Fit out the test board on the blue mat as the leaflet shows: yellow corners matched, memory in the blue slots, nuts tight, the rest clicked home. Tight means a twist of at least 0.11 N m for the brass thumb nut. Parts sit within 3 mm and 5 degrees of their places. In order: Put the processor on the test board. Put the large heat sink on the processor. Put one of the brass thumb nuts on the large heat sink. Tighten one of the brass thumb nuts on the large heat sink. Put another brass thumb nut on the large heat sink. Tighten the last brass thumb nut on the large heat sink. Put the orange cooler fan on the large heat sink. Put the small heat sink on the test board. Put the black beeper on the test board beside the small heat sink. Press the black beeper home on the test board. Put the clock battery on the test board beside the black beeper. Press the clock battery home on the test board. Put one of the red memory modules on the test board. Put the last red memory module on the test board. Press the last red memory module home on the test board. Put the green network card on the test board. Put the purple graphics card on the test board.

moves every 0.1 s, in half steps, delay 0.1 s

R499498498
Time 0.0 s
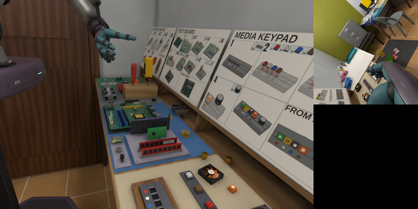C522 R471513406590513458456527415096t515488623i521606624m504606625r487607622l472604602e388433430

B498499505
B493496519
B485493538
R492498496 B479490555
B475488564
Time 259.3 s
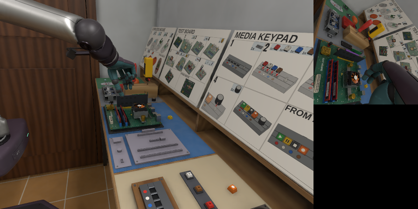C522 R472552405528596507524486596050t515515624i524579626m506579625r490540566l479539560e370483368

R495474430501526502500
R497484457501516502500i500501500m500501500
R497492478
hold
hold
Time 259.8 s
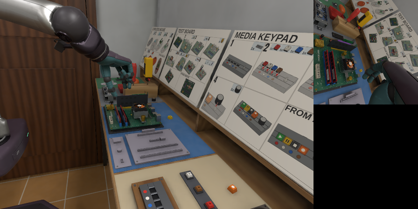C522 R472547391527596504541485590055t515512624i524582626m506582625r490540566l479539560e364482372

R499500498
hold
hold
hold
hold
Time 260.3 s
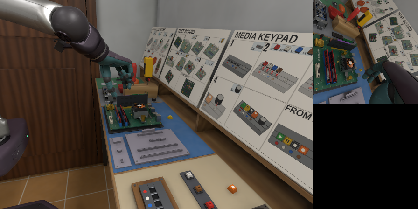C522 R472547391527596504541485590055t515512624i524582626m506582625r490540566l479539560e364482372

hold
hold
hold
hold
hold
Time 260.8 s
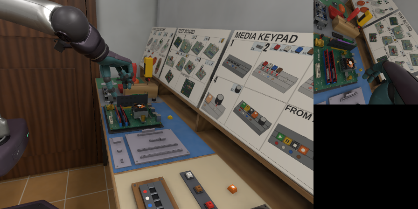C522 R472547391527596504541485590055t515512624i524582626m506582625r490540566l479539560e364482372

done
